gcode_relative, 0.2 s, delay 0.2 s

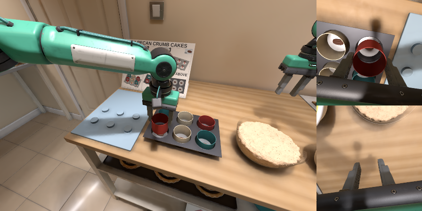R 520 -483 1014, 0 0 -100, 32 95 0, 36. L 469 -18 930, 0 1 -100, 32 95 1, 63. Base. Head -1 38. Camera 141 -4 1255, 79 -2 -62, -2 -100 0

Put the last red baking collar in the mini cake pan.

T2 G91 G1 X0.4 Y-0.9 Z-15.9 A0.0 B0.0 C0.0 S60.5
